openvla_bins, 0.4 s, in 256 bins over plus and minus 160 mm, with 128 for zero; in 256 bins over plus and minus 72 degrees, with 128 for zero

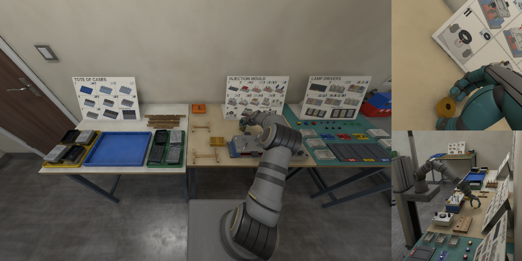R 317 -19 895, 0 67 74, 0 -74 67, 37, tips 13 15 104, 20 65 105, 5 64 105. Base. Head 0 48. Camera 675, 0 -67 -74

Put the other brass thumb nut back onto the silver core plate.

128 130 130 128 128 128 117 128 129 128 128 127 128 128 127 128 128 128 128 128 128
